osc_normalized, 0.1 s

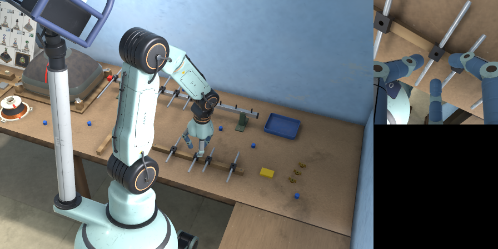R 270 -96 798, 0 8 -100, 2 -100 -8, 38, tips 0 -26 146, 24 14 147, -23 13 147. Base. Camera -751 -471 1915, 68 28 -68, 38 -92 0

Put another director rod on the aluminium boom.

[0.012, 0.005, -0.075, 0.000, 0.000, 0.000, 0.47, 0.000, 0.000, 0.000, 0.000, 0.000, 0.000, 0.000, 0.000, 0.000, 0.000, 0.000, 0.000]
